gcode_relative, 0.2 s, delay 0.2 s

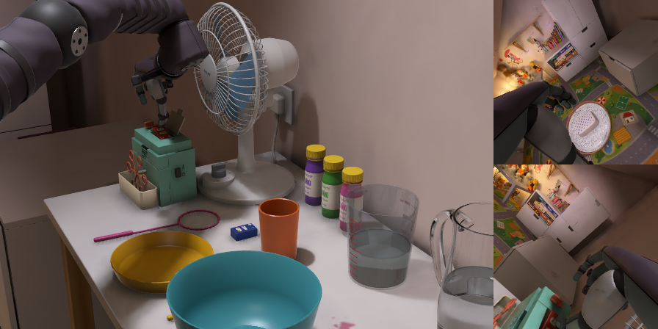R 648 -739 895, 35 -10 -93, 93 13 34, 41, tips 16 2 139, 15 81 141, 7 35 80, -9 32 70, -22 32 62. L 593 -53 1063, 0 0 -100, -100 0 0, 114, tips 15 24 137, 21 -109 141, 4 -109 141, -13 -110 136, -28 -111 118. Camera -800 -230 1421, 82 -41 -40, -46 -89 -2

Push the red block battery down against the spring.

T1 G91 G1 X1.5 Y0.6 Z-3.8 A0.0 B0.0 C0.0 S41.0
